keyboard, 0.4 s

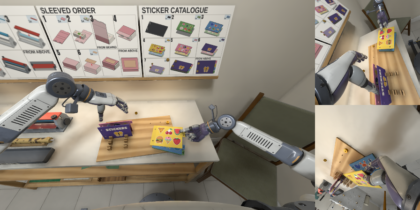R 134 519 301, -99 14 -1, 14 99 9, 0, tips 16 41 125, 23 54 125, 7 53 125, -10 43 56, -22 42 51. L -207 390 317, 0 100 0, -89 0 -45, 96, tips 15 12 123, 21 -106 124, 4 -106 125, -13 -107 122, -28 -104 102. Base. Head -3 45. Camera 622, 0 71 70, 100 0 0

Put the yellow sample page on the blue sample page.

R> d10 f18 w1 k7 e2
